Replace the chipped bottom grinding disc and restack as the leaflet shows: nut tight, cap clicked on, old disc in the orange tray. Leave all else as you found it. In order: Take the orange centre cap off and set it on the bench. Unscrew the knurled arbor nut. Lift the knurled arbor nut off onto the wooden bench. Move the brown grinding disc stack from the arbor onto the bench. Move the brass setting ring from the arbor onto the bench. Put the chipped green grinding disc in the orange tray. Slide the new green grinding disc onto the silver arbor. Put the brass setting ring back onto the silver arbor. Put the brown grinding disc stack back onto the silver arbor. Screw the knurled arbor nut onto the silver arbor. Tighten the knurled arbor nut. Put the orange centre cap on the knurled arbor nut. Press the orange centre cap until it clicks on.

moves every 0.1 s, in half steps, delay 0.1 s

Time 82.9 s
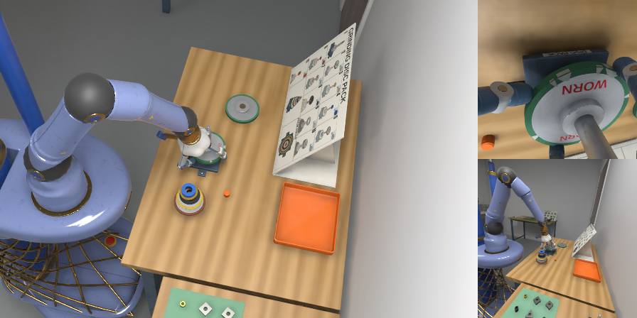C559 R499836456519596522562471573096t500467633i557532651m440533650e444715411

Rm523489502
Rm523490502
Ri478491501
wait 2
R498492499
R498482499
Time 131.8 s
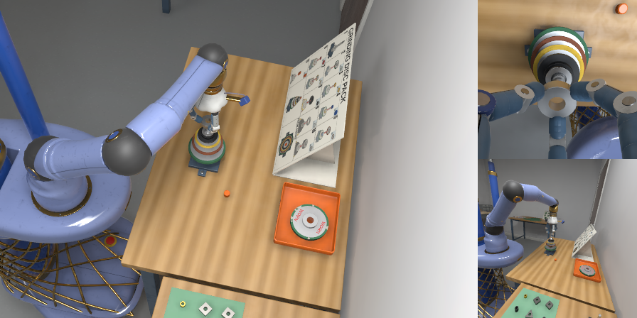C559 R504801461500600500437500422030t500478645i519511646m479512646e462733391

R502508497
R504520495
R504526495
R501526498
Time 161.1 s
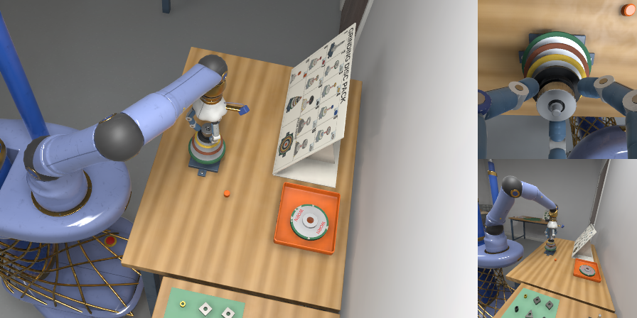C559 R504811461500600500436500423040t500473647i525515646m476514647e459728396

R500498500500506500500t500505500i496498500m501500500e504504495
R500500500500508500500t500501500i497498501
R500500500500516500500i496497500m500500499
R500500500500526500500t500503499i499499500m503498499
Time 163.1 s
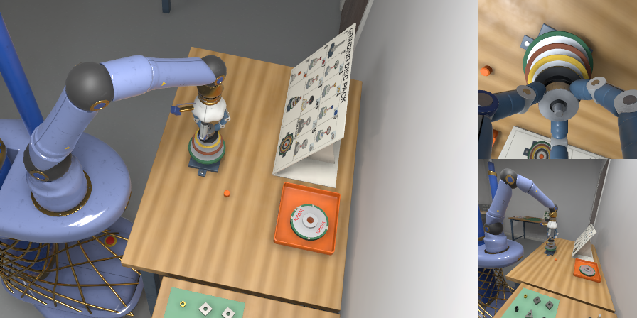C559 R503811461500600500534500594030t500479646i520510646m480514646e444714418

R506498499498610499500
R505498496500610500500i459481467m536473470
R505496496500612500500
R505498496498612499500
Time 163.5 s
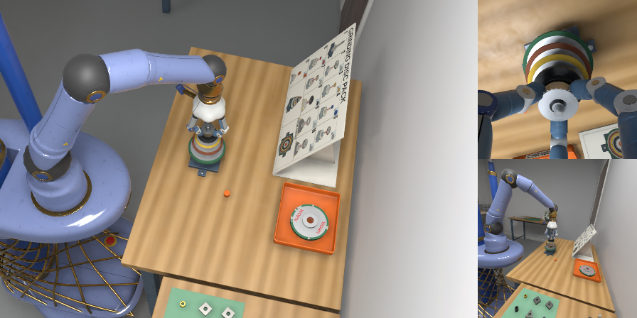C559 R503811461500600500592500540030t500479646i520510646m480513646e442713422

R505498496498612499500
R505498494500612500500
R505498494500612500500
R505498494498610499500e496498505
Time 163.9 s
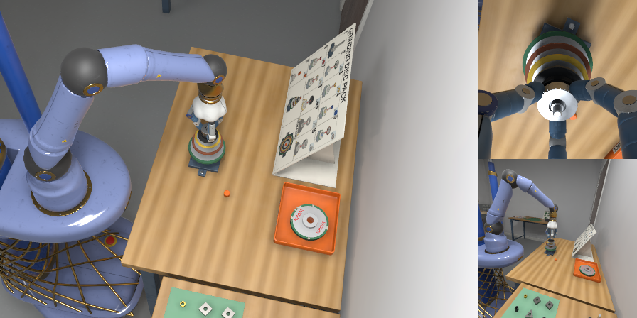C559 R504811461500600501591501459030t500478646i520510646m479512646e440713425

R502498494498612499500
R502498494498610499500
R502498494500610500500i460482468
R500498493500610500500
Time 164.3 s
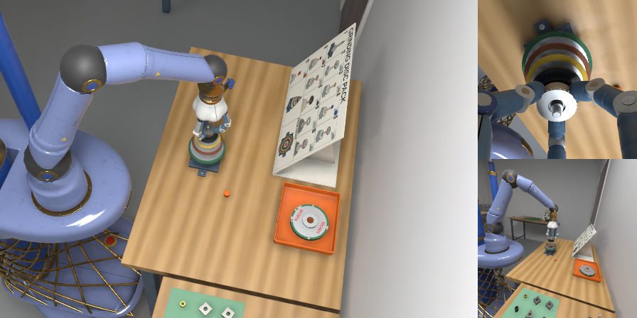C559 R504811461500600500522500402030t500478646i519511645m478512646e439712428

R499498494498598499500
R499498494497586500500
R499498494500578500500
R501498496500570500500
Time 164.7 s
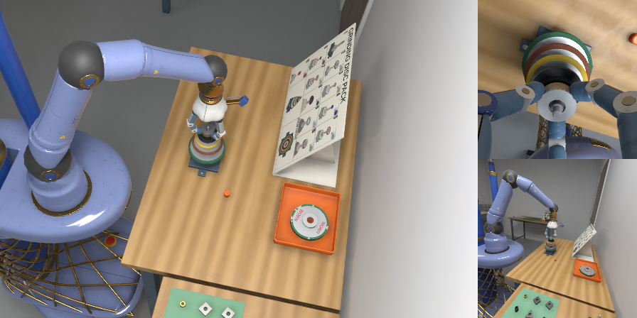C559 R504811461500600500460500408030t500478646i519511645m478512646e438712429

R501496496497562500500
R501498496497556500500
R500498497498548499500
R499498494500542500500i459483467m536472468e490498517
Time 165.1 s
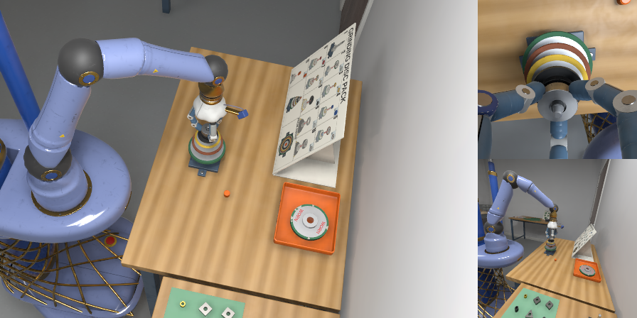C559 R504811461500600500423500436030t500478646i520510645m480514646e438712431

R501498496500526500500
Ri458485467m534470469
hold
hold
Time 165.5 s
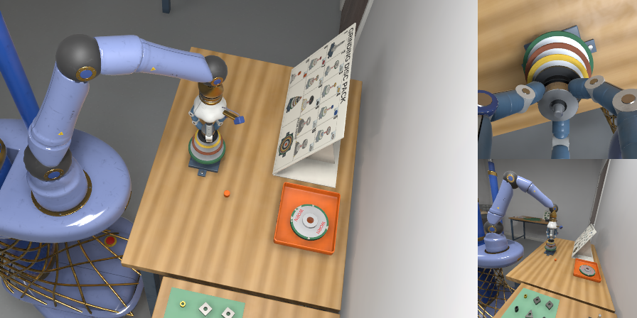C559 R504811461500600501413500451030t500478646i521508646m481515646e437712433

Rt500520491i473489485m522481486
Rt500502499i497499499m502498499
Rt500499500i501500500m499500500
R501498496t500499500i500501500m499500500
Rt500499500i501501500m499500500
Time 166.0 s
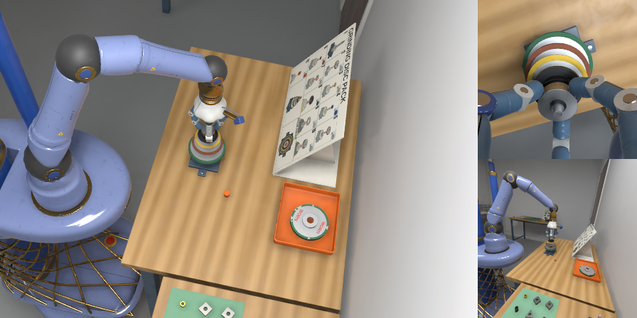C559 R504811461500600501412500452035t500476646i522508646m478517647e437712433

Rt500498500i502502500m499500500
Rt500497499i503502500m498501499
Rt500497499m498501499
hold
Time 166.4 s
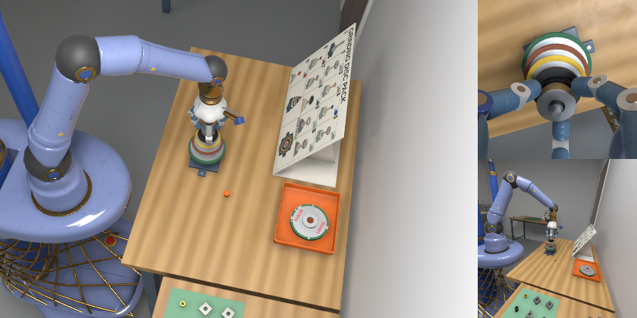C559 R504811461500600500412500452039t500473646i524510646m477518646e437712433

Rt500499500i501502500m499499500
Rt500499501i501503501m499498501
Rt500499501m499497501
Ri501503500
Rt500499500m499499500
hold
R500490500500502500500t500505500i496498500m504497500
R500468500t500504500i496498500
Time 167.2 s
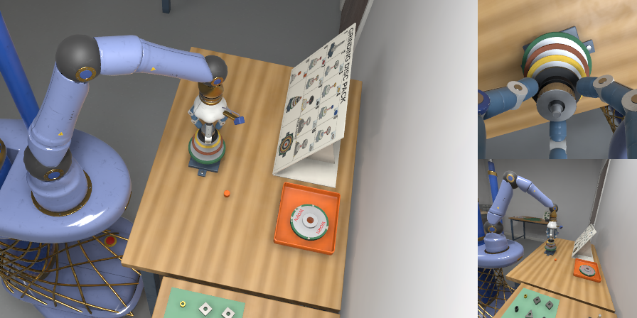C559 R504811461500600500412500452044t500470646i526515646m474515647e437712433

R505448489t500504500i496498500
R515438469t500501500i499500500m501499499
R526448444t500507498i492496497m508495496
R537472423t500501500i499500500m502499500
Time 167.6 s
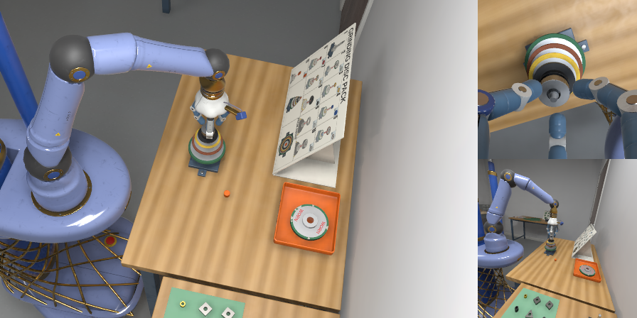C559 R506801458500600500412501452035t500475646i522513646m478513647e434711431

R542498412t500504499i495497498m505497498
R546514410t500510496i487492494m513493494
R540532418t500500501i500500501m500500501e535514496
R532556432t500496502i504502503m495503503
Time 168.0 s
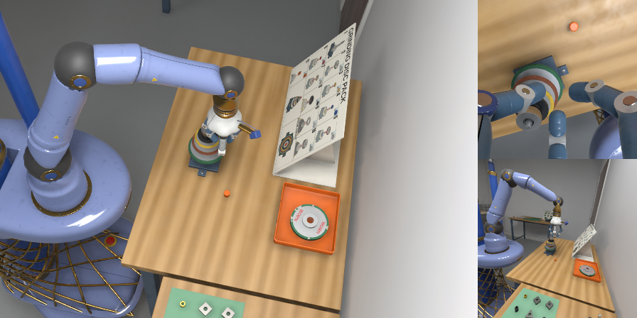C559 R514799440500600501412500452021t500481645i516509644m485509644e438712427

R521580454
R510594475
R503598492
R500598500
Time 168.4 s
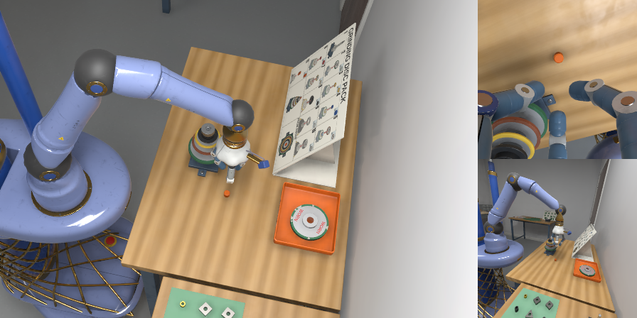C559 R520815429499600501412500452029t500477647i519511647m481511646e447716427

R497586500
R497562500
R499536502
R500516500
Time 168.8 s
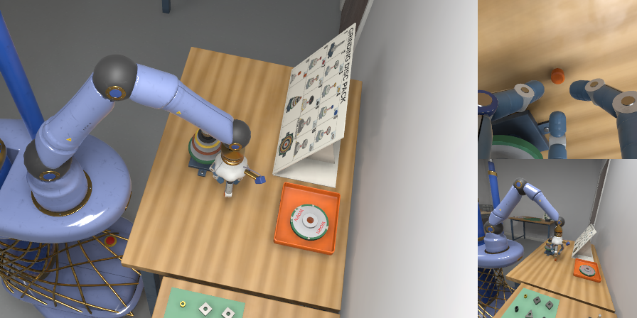C559 R520833429500600500412500452030t500477647i519511647m480512647e455721429

hold
hold
hold
R498514499
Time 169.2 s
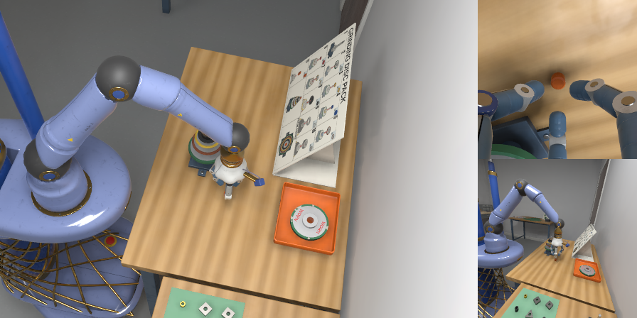C559 R520835429500600500412500452030t500477647i519511647m480512647e456722429

R498528499
R498534499
R500532500
R500526500
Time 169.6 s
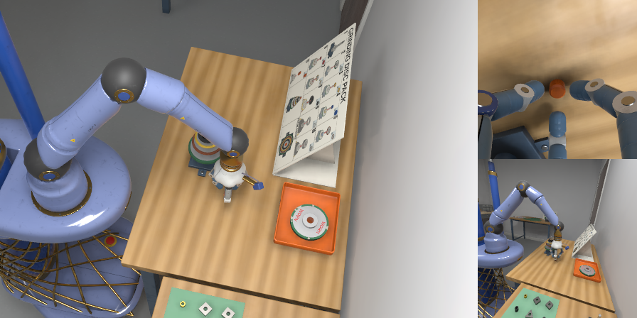C559 R519841429500600500412500452030t500477647i519511647m480512647e458724429

R500520500
R500510500
R500504500
hold
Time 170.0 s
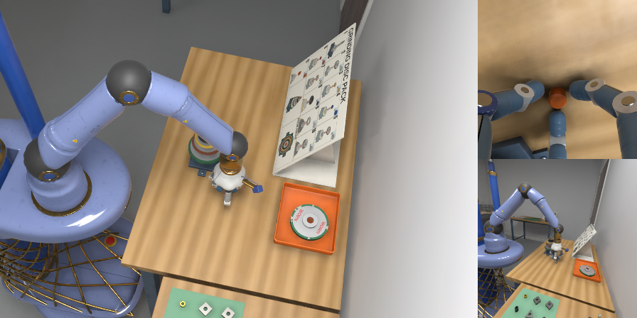C559 R520844429500600500412500452030t500477647i519511647m480512647e460726430

hold
Rt500503500i497498500m502498500
Rt500505500i495497500m504497500
Rt500505500m504497500
Rt500505500i495497500m505498500
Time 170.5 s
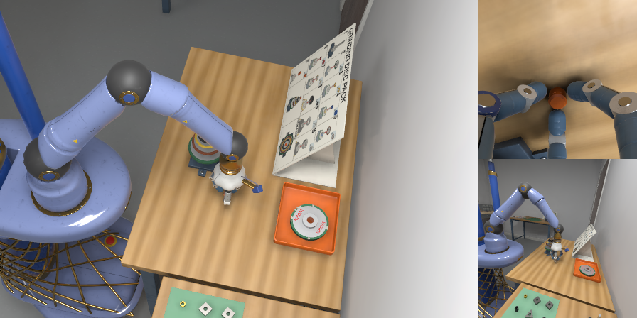C559 R520844429500600500412500452023t500480647i517509647m482510647e460726430

Rt500505500i495497500m505498500
Rt500505500i495497500m505498500
Rm502498500
Rt500504498i494497497m505496497
Rt500508495i489494493m511493493
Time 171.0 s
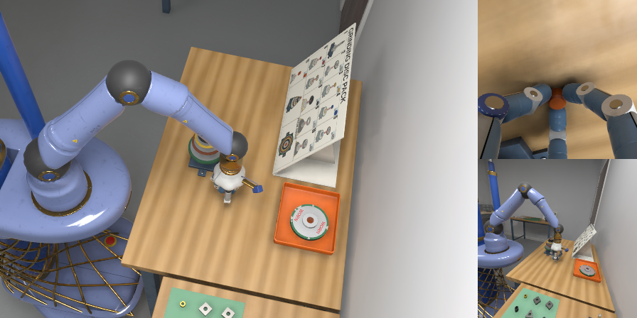C559 R520844429500600500412500452015t500485648i513507648m486508648e460726430

Rt500511494i485492490m515492491
R498498499i486492491
R498484499i487493492m513493492
R500468500
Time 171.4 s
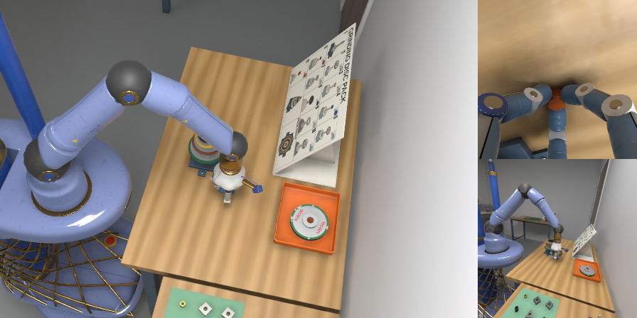C559 R519844429500600500412500452012t500485646i511506646m487508646e460726430

R500446500
R500428500
R500412500
R502404501
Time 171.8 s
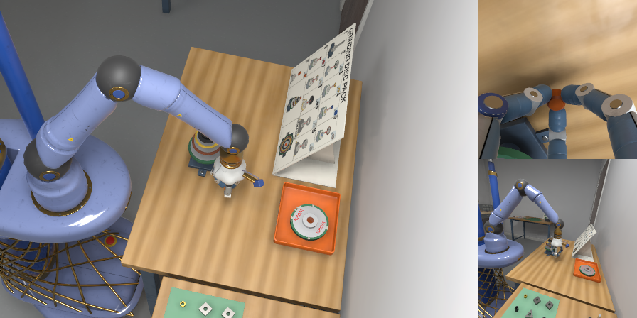C559 R519834429500600500412501453012t500485646i511506646m487508646e455721429

R502400501
R498398506
R489406522
R479418542
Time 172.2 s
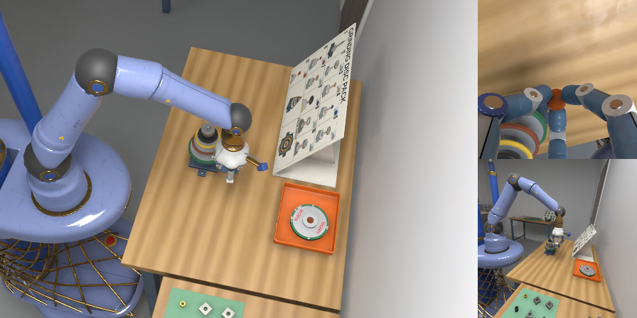C559 R519810430501600500412501452012t500485646i511506646m487508646e443714428

R471442563
R462464579
R458484588
R458494588
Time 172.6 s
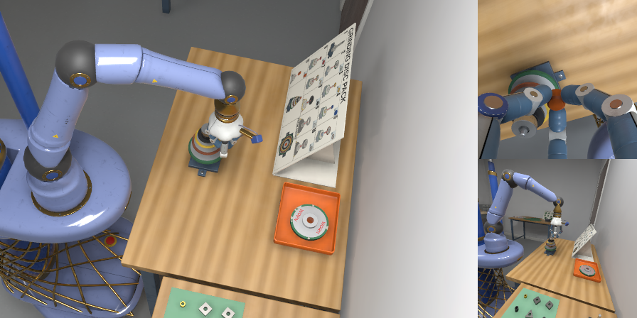C559 R513799442501600500412501452012t500485646i511506646m487508646e436711429

R462502579
R470504562
R481514540
R490522520
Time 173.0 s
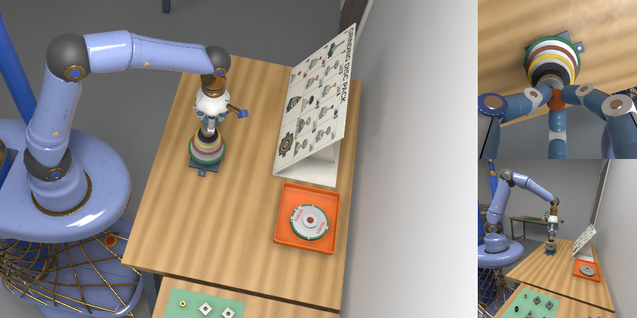C559 R504799460500600500412500452012t500485646i511506646m487508646e432710433

R497518508
hold
Rm512492493
hold
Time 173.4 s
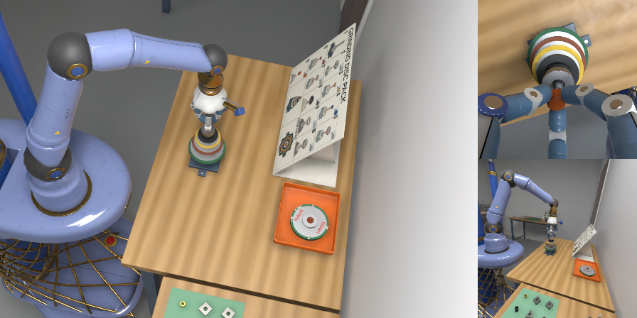C559 R504802461500600500412500452012t500485646i511506646m487508646e433711433

hold
Ri488492493
R500504497
R500510497
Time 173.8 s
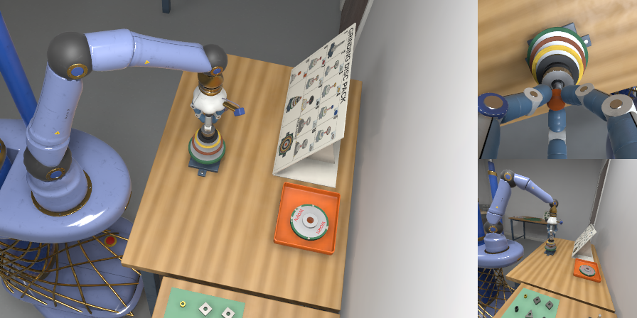C559 R504802461500600500412500452012t500485646i511506646m487507646e433711433

R500516497
R501516498
R500512500
hold
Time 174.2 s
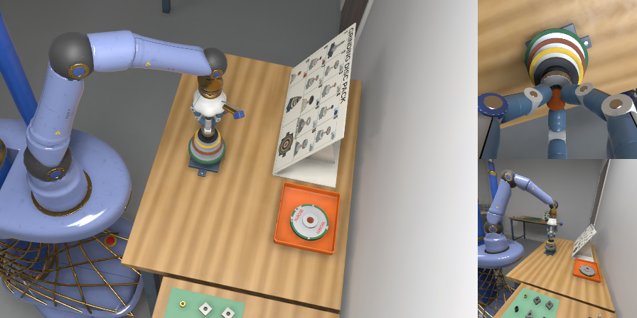C559 R504805461500600500412500452012t500485646i511506646m487507646e434711434

hold
hold
R500500500t500506497i494496497m506496497
Rt500500499i499500500m501500500
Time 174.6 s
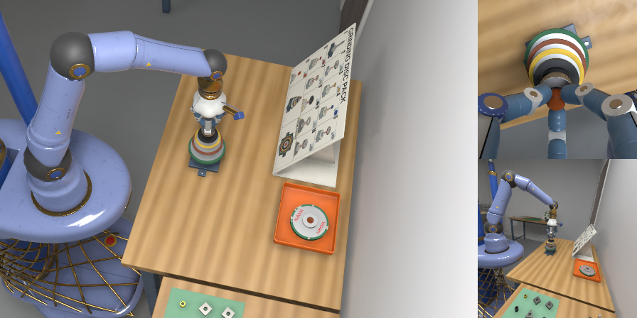C559 R504806461500600500412500452013t500485646i512506646m487507646e434711434

Rt500499500i501500500m499500500
Rt500498500i501501500m499501500
Rt500498500i502501499m498501499
Rt500497500m498501500
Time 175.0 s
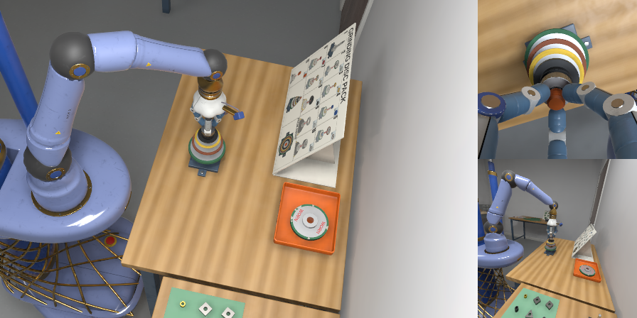C559 R504806461500600500412500452017t500483647i513507647m485508646e434711434

Ri502501500m497501500
Ri503502500m499501500
R500494500m499501500
R500482500i502502500
